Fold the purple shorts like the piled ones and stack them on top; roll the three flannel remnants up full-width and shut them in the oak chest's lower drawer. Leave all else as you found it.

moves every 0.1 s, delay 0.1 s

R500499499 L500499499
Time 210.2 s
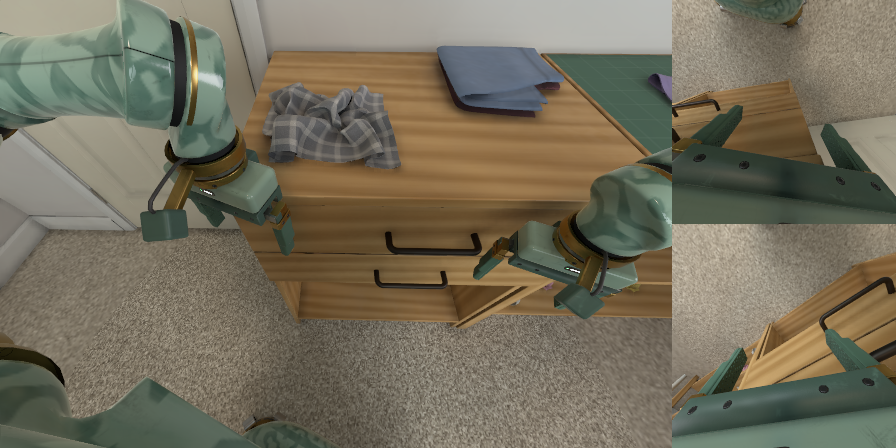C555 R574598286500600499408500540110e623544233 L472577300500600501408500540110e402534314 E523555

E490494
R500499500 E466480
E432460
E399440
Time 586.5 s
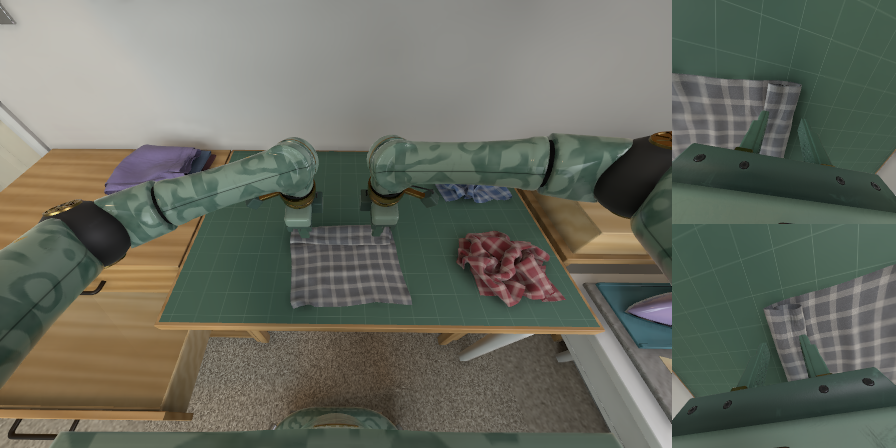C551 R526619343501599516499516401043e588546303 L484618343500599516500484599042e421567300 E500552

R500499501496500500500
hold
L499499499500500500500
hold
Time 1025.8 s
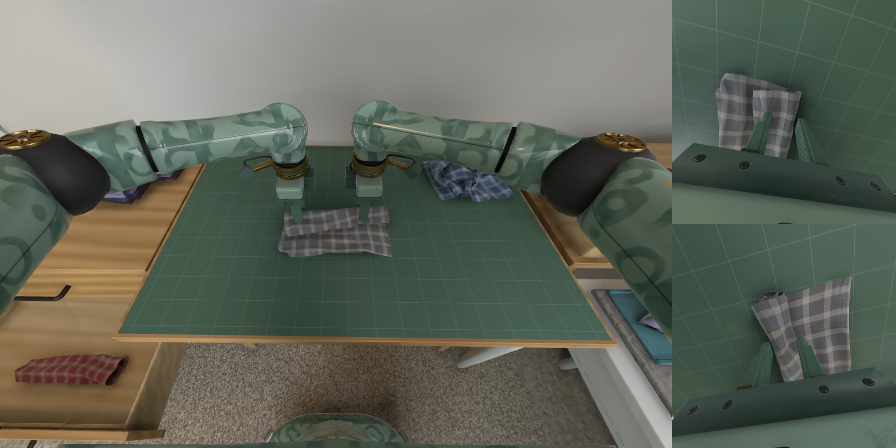C551 R518612347500600500499500400038e576548304 L480611347500600500501500600038e423546304 E500552

R502478487 L499478487
R501490476 L498490475
R501499466 L498499466
R501502463 L498502463
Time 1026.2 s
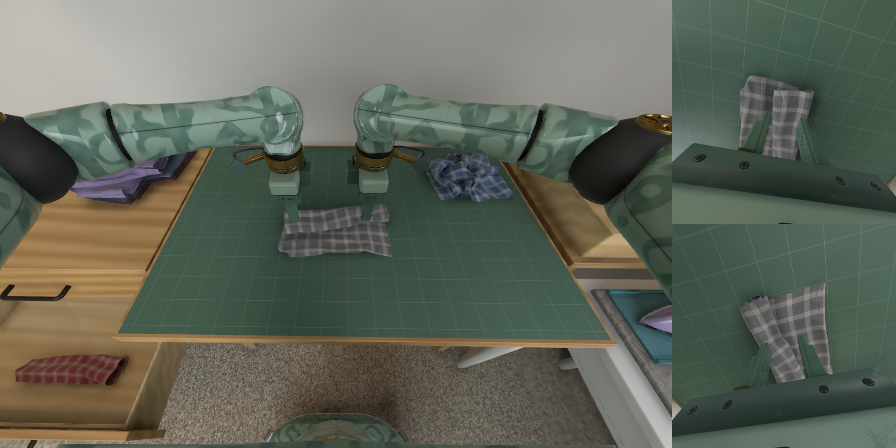C551 R518605340500600500499500400038e580542304 L480604340500600500501500600038e419541304 E500552

R502502463 L498502463499500500503
R502502464 L498502463
R501501472 L499501471
R500501485 L500500485
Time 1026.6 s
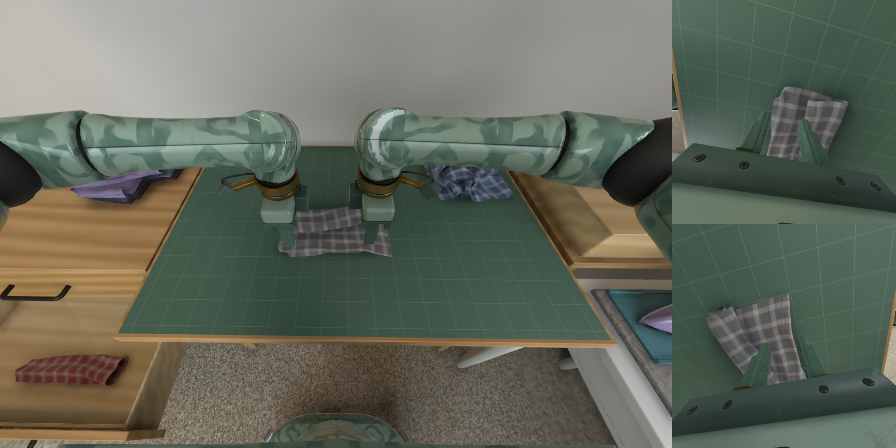C551 R519605325500600500499500400038e587541302 L479605325500600500501500600041e412540301 E500552

hold
hold
hold
hold
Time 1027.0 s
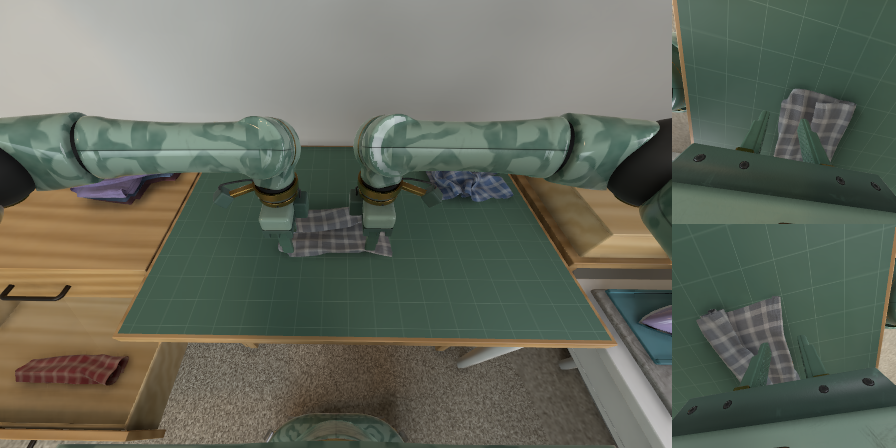C551 R519606323500600500499500400038e588541302 L479605323500600500501500600041e411539301 E500552

hold
hold
R502506501 L501506501
R504513502500500500497 L502513502
R504516503 L502516503
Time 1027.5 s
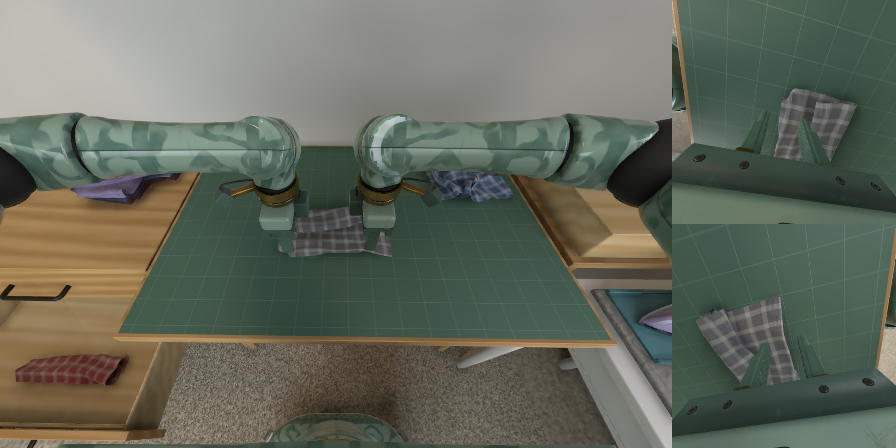C551 R519606323500600500499500400038e588541302 L479606324500600500501500600041e411540301 E500552

R504515503 L502516503
R504515503 L502515503
R504516502 L502516502
R502519501 L501518502
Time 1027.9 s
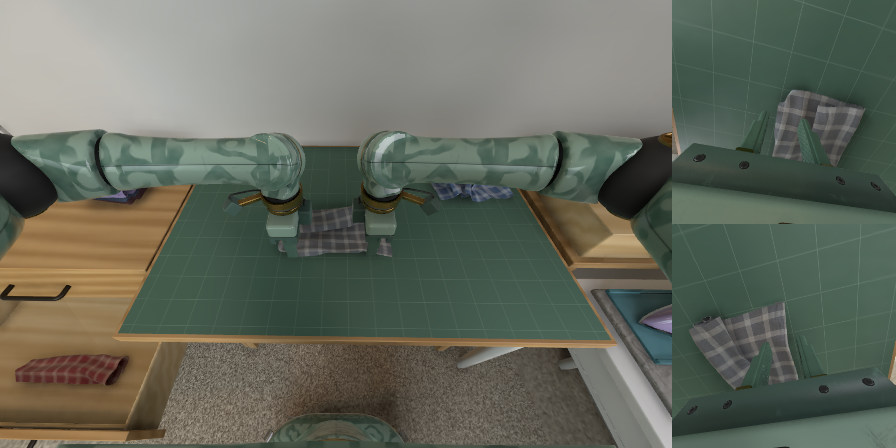C551 R521613325500600499499499400035e589546301 L480613325500600500501500600041e413544301 E500552

R501519500 L500520500
R500513500 L500513500
hold
hold
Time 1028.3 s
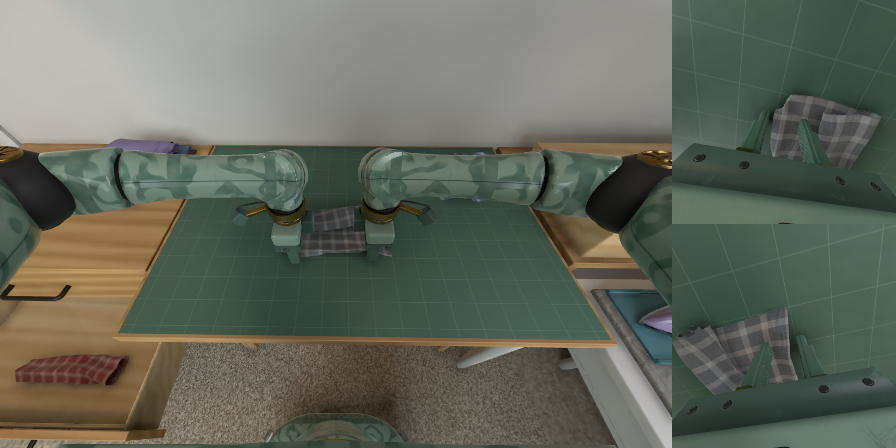C551 R521620325500600500499499400035e589551301 L480620326500600500501500600041e414549301 E500552

hold
R500501500
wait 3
R500502500
hold
hold
R500502500500500500492 L500501500500500500492
hold
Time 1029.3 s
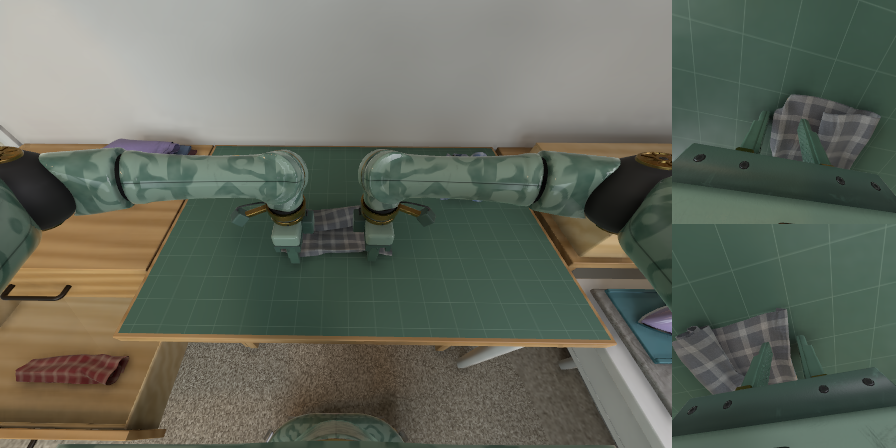C551 R521621325500600500499500400035e589551301 L480620326500600500501500600041e414549302 E500552

L500501499
hold
R500502499500500500490 L500501499499500500490
R500502499500500500490 L500501499499500500490
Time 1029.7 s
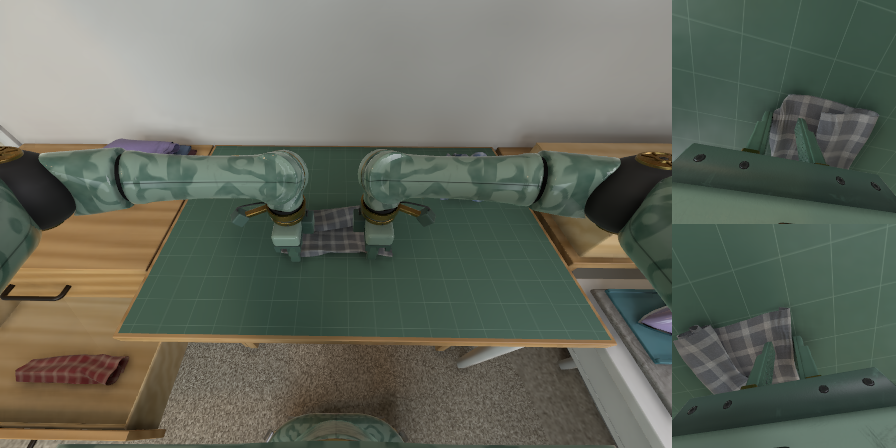C551 R521621326500600500499500400027e589551301 L480620326500600501501499600033e414549301 E500552

R500502498499499500503
hold
R500502498499500500495 L500501499499500500490
R500502499500500500490 L500501499499500500490
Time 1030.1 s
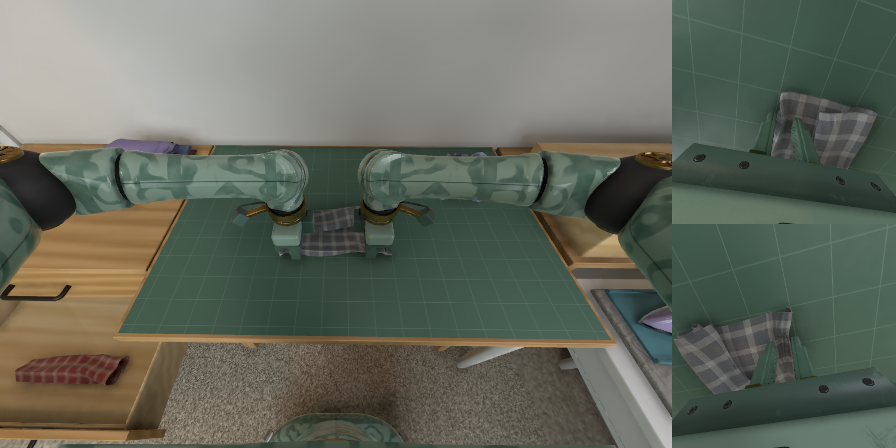C551 R521621325500600500500500400021e589551301 L480620326500600501501499600023e414549301 E500552

R500502499500500500490
R501502499499500500503 L500501498500500500503
R501502499499500500497 L500501498500500500495
hold
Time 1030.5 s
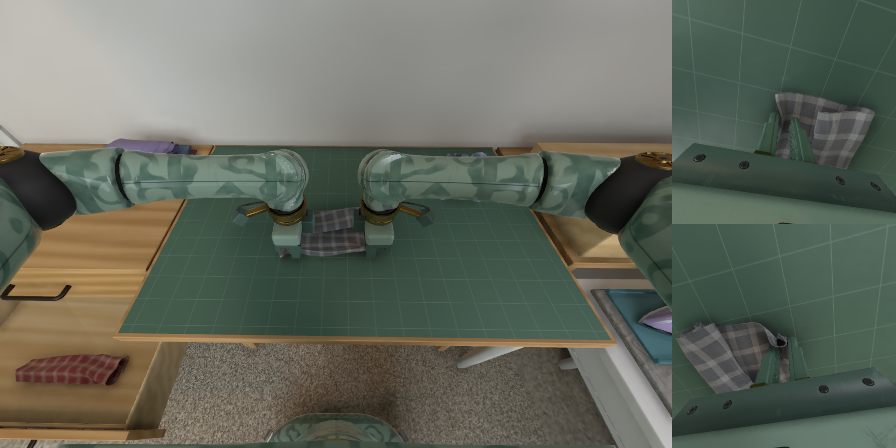C551 R521621325500600500499500400015e589551301 L480620326500600500501500600017e414549302 E500552

hold
hold
R501502499500500500495 L500501499499500500495
R501502499500500500495
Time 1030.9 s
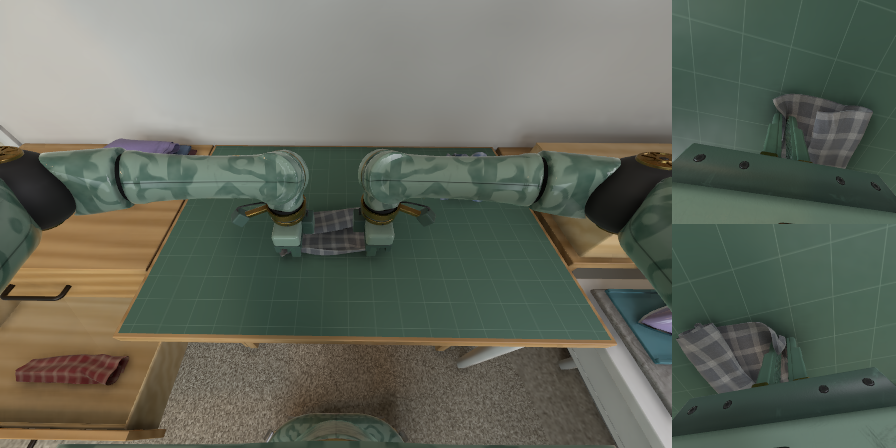C551 R521621325500600500499500400010e589551301 L481620326500600501501499600007e414549301 E500552

hold
hold
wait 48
R501486498 L499485499
R501469498 L499469499
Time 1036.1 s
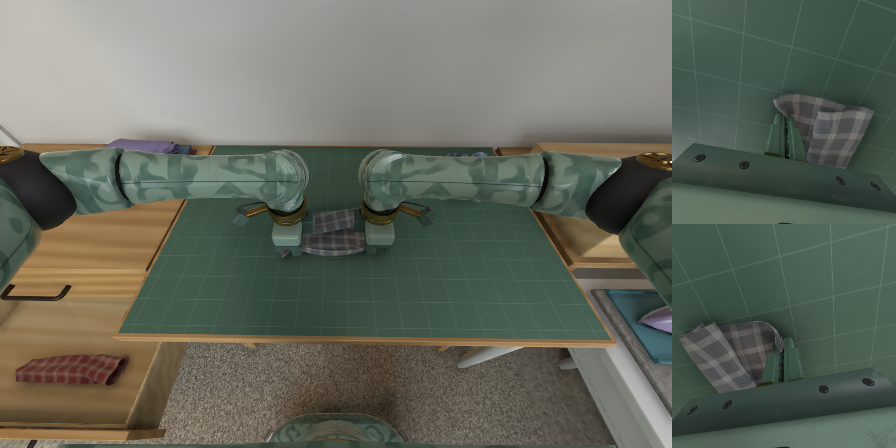C551 R521620325499600500499500400003e589551301 L481619326500600500501500600002e414549301 E500552

R500458498 L500459498
R500458497 L500460497
R500459498 L500460498
R500459498 L500460497
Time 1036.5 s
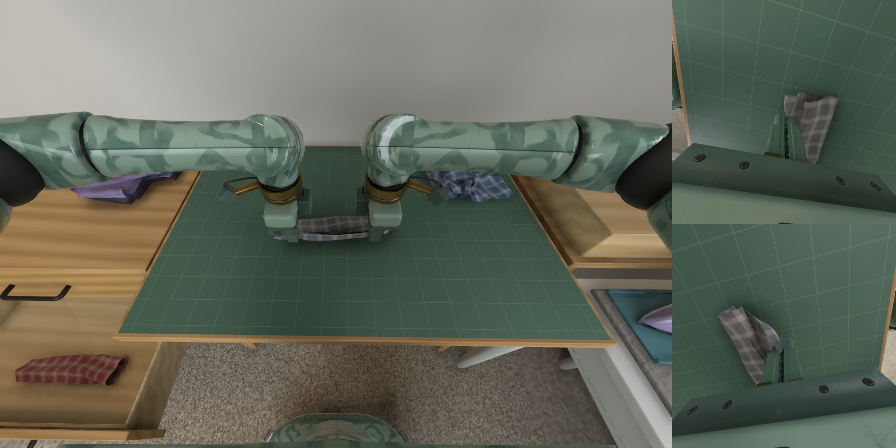C551 R521604325499600501499501400003e590541301 L480603325500600500501500600002e413540302 E500552

R500459492501500499500 L499460492501500500500
R500458487502500499500 L499459487503500500500
R499458484503500500500 L499458485503500500500
R500458484503500500500 L500458485503500501500
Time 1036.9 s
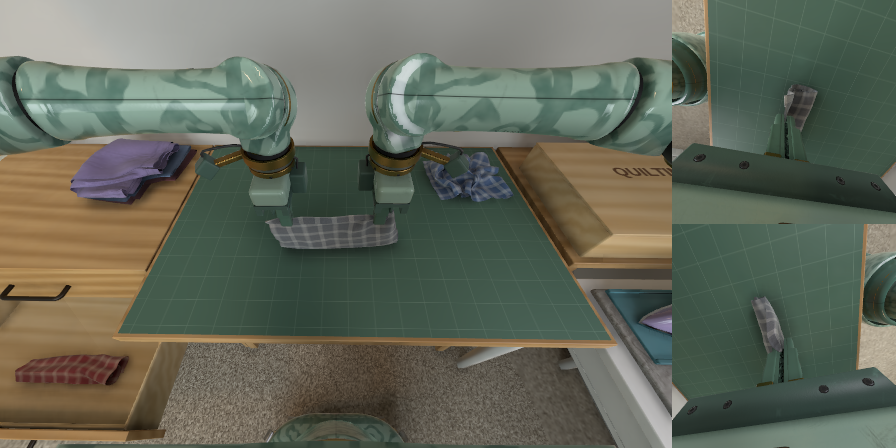C551 R521587321500600503499503400003e591529300 L480586321501600503501497600002e411528300 E500552

R500458484503500500500 L500458485503500501500
R500458484503500500500 L500458484503500500500
R500458484504500500500 L500458484503500500500
R500459484504500500500 L500459484503500500500
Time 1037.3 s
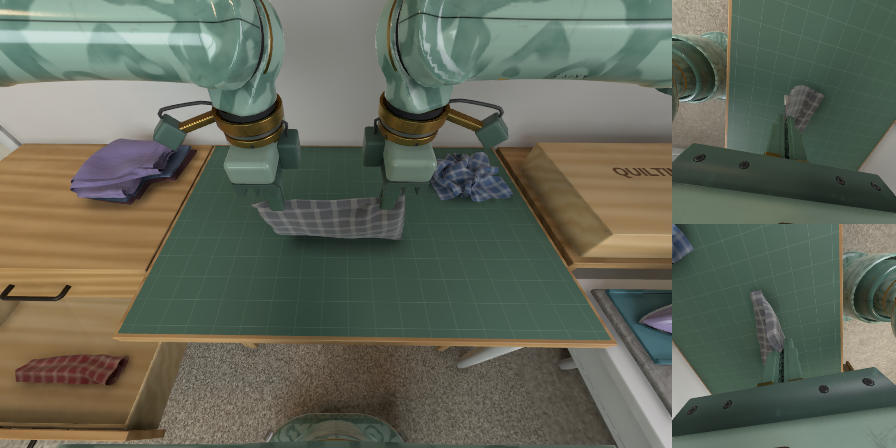C551 R521569315500600508499508400003e593516297 L480569315501600508501492600002e409515297 E500552

R500461483504500500500 L500461484504500501500
R500463482505500499500 L500463483505500500500
R499464481505500499500 L500464482506500500500
R499464481506500500500 L499464481506500500500
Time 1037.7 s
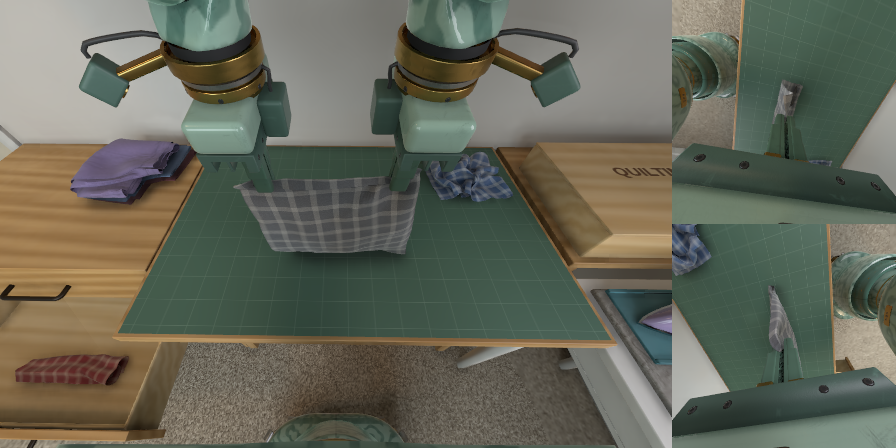C551 R521553308500599515499515401003e594503291 L480552308501599515501485599002e408502291 E500552

R500465481506500500500 L500465482506500501500
R501464482506500500500 L500464482506500500500
R500464482505500500500 L500464482506500500500
R499466482505500500500 L500466483505499500500
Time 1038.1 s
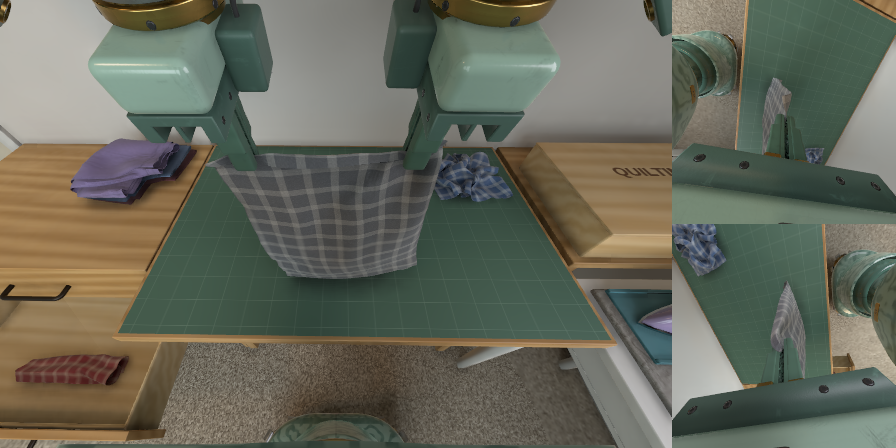C551 R521538301500597524499524403003e594491283 L480537301501597524501476597002e408491283 E500552

R500479488 L500479489
L500493496501500500500
L500500501
hold
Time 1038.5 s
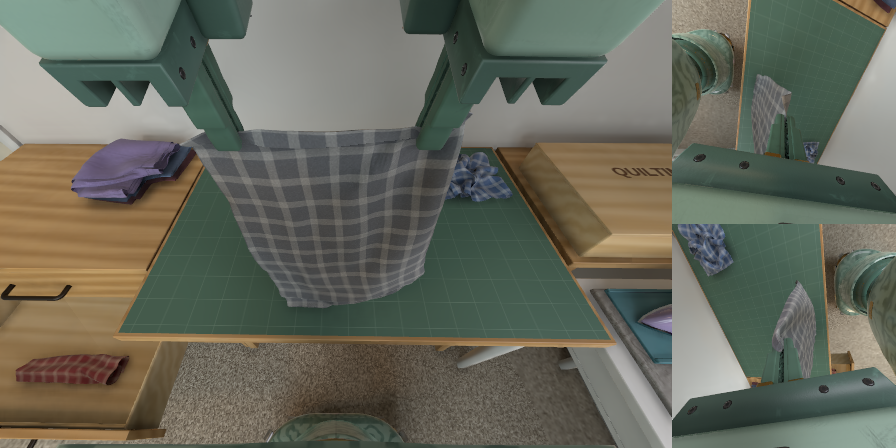C551 R521531297500596527499527404003e594485278 L480530297500596527500473596002e408485277 E500552

R500499499
hold
hold
hold
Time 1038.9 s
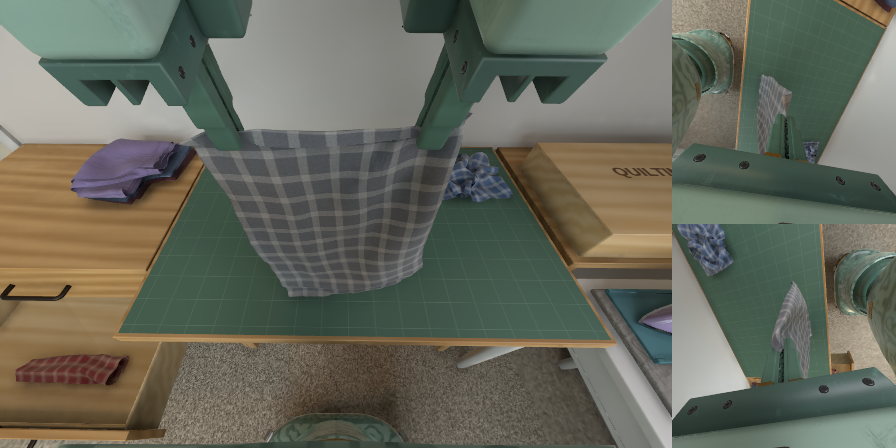C551 R521531297500596527499527404003e594485278 L480530297501596527500473596002e408485277 E500552

hold
hold
hold
hold
